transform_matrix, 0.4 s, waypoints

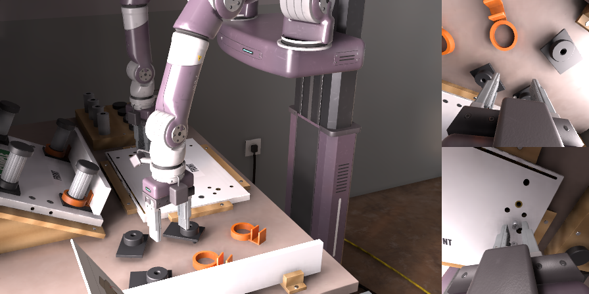R 375 -141 41, -1 0 -100, 48 -88 0, 26. L 470 357 67, 0 -1 -100, 96 27 0, 62. Base. Camera 772 1274 671, -38 -83 -40, -91 41 1
right matrix: 0.880 0.475 -0.005 0.375 0.475 -0.880 -0.003 -0.141 -0.006 0.000 -1.000 0.041; gripper: 0.026
left matrix: -0.274 0.962 -0.001 0.470 0.962 0.274 -0.011 0.357 -0.011 -0.004 -1.000 0.067; gripper: 0.062
base: 0.000 0.000 0.000

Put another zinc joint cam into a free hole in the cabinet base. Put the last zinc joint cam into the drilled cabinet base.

right matrix: 0.883 0.469 -0.008 0.375 0.469 -0.883 0.004 -0.141 -0.005 -0.007 -1.000 0.040
left matrix: -0.746 0.666 0.004 0.518 0.666 0.746 -0.003 0.439 -0.005 0.000 -1.000 0.072
